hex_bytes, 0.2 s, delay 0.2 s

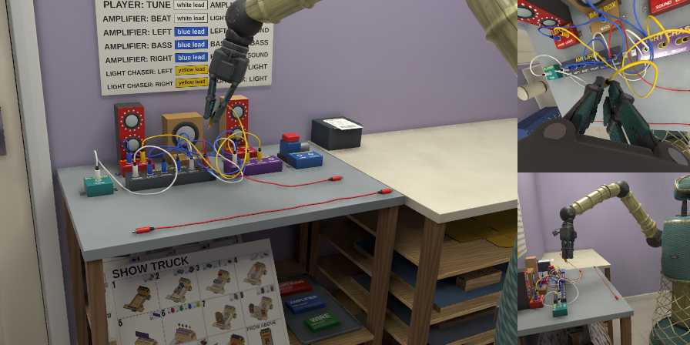R -100 316 1284, -30 95 -3, 95 30 -11, 11. Base. Camera 503, 1 34 94, 100 -3 0

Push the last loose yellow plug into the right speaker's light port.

98A8EF7E979790E696FFA800800800
